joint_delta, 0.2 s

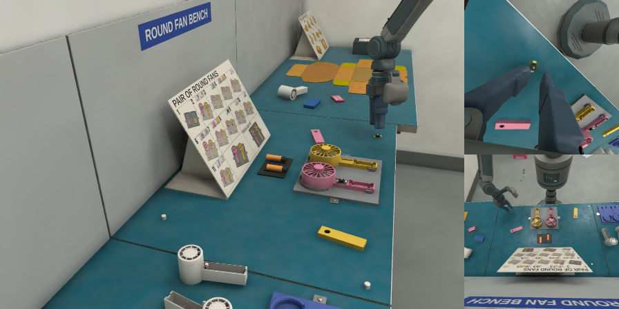R joints 37 58 88 6 45 -73, 492 -325 51, -10 18 -98, -50 84 20, 22. Torso joints 256. Base. Camera 323 978 594, 43 -77 -46, -88 -47 -3

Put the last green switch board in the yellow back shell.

R507511486495499492500 B500500500
